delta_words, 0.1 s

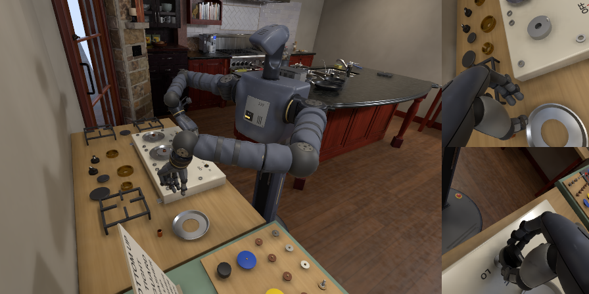R -122 552 1003, 0 100 0, 82 0 -57, 30, tips 15 23 124, 24 67 126, 6 68 125, -10 43 55, -22 42 50. L -113 517 593, 14 98 -14, 70 -20 -68, 22, tips 15 -28 124, 24 -66 126, 6 -65 126, -10 -40 66, -21 -39 59. Base. Camera 645, 3 50 87, 100 -5 0

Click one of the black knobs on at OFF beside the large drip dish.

R left 1 down 5 away 2 close 15t502517496i498491498m500492497r500499500l501500500 L left 1 down 13 open 1t500500500i500501500m500500500r500500499l500500500 B500500500
